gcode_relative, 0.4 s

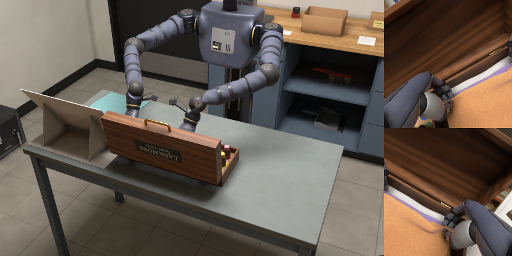R 718 -113 863, -2 18 -98, 100 7 0, 2, tips 16 40 122, 24 57 124, 7 58 124, -10 43 56, -22 42 51. L 704 82 863, 1 -17 -98, -100 -7 0, 1, tips 16 -41 122, 23 -58 124, 6 -57 124, -10 -43 56, -22 -42 51. Base. Camera 1839 814 1885, -72 -42 -56, -49 87 -1

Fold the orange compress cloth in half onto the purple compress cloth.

T1 G91 G1 X1.9 Y0.3 Z-0.3 A0.0 B0.0 C0.0 S0.0
T1 M100 (thumb) -1.0 -9.1 4.2
T1 M100 (index) 0.3 4.5 2.1
T1 M100 (middle) -0.5 5.2 1.7
T1 M100 (ring) 0.3 -0.4 1.7
T1 M100 (little) -0.4 0.0 1.0
T2 G91 G1 X1.5 Y0.0 Z-0.5 A0.0 B0.0 C0.0 S0.0
